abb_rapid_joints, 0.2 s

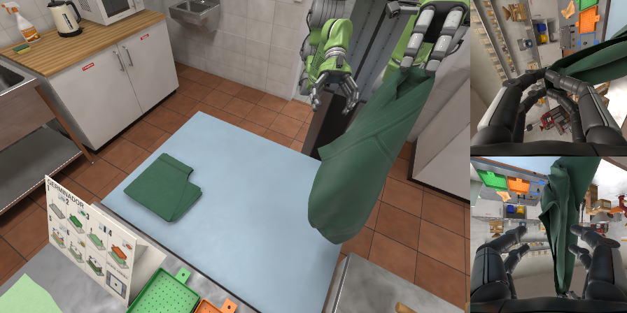R joints -23 -10 59 112 138 121 48, 527 -16 1324, 82 33 -46, -38 93 -1, 69, tips 18 -43 146, 18 43 147, -18 43 147, -18 -43 147. L joints -15 58 35 82 107 146 113, 668 100 1549, 89 0 -46, -45 18 -87, 0, tips 17 1 142, 18 -9 147, -18 -8 147, -18 4 143. Torso joints 826. Base. Camera 1151 22 1764, -55 -32 -77, -51 86 1
T_ROB_R: MoveAbsJ [-22.6,-10.1,59.1,111.8,137.9,121.1,48.2], vmax, fine, tool0;
T_ROB_R: g_MoveTo 69.4;
T_ROB_R: Set_thumb [18.4,-42.8,146.4];
T_ROB_R: Set_index [18.4,42.6,146.7];
T_ROB_R: Set_middle [-18.4,42.6,146.7];
T_ROB_R: Set_ring [-18.4,-42.7,146.8];
T_ROB_L: MoveAbsJ [-15.2,57.7,34.5,82.4,106.6,146.3,112.6], vmax, fine, tool0;
T_ROB_L: g_MoveTo 0.0;
T_ROB_L: Set_thumb [17.2,0.9,142.1];
T_ROB_L: Set_index [18.4,-9.0,147.3];
T_ROB_L: Set_middle [-18.4,-8.2,146.6];
T_ROB_L: Set_ring [-18.4,3.8,143.1];
Set_torso [826.3];
Set_base [0.0,0.0,0.0];

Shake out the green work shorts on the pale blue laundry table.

T_ROB_R: g_MoveTo 69.9;
T_ROB_R: Set_thumb [18.4,-42.9,146.4];
T_ROB_R: Set_index [18.4,43.0,146.7];
T_ROB_R: Set_middle [-18.4,43.0,146.7];
T_ROB_R: Set_ring [-18.4,-43.0,146.8];
T_ROB_L: MoveAbsJ [-15.2,57.7,34.6,82.4,106.5,146.3,112.6], vmax, fine, tool0;
T_ROB_L: Set_thumb [18.9,-18.2,130.0];
T_ROB_L: Set_index [18.4,31.5,117.8];
T_ROB_L: Set_middle [-18.4,31.4,117.6];
T_ROB_L: Set_ring [-18.4,-28.2,120.1];
Set_base [0.1,0.0,0.0];
